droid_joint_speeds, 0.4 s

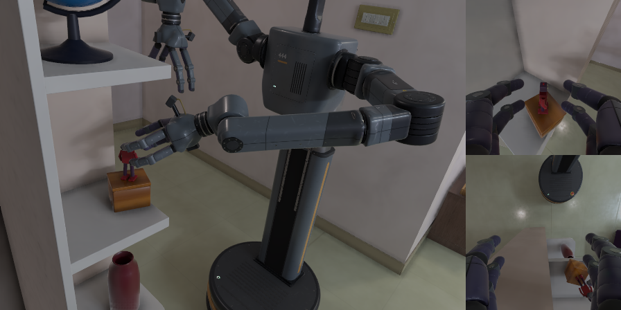R joints -9 129 19 114 -52 80 121, 476 -246 1317, 0 0 -100, 0 100 0, 151, tips 22 -87 176, 22 87 176, -22 87 176, -22 -87 176. L joints 89 48 -100 95 -72 19 -112, 728 -43 1222, 52 -72 -47, -81 -59 0, 71, tips 22 45 176, 22 -45 176, -22 -45 176, -22 45 176. Torso joints 800. Camera 1165 645 1623, -69 -57 -45, -68 72 11

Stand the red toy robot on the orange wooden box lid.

[0.00, 0.00, 0.00, 0.00, 0.00, 0.00, 0.00, 0.00, 0.000, 0.000, 0.000, 0.000, 0.000, 0.000, 0.000, 0.000, 0.000, 0.000, 0.000, 0.000, -0.05, 0.50, 0.10, 0.41, 0.06, 0.10, -0.16, 0.53, 0.000, 0.000, 0.000, 0.000, 0.000, 0.000, 0.000, 0.000, 0.000, 0.000, 0.000, 0.000, 0.000]
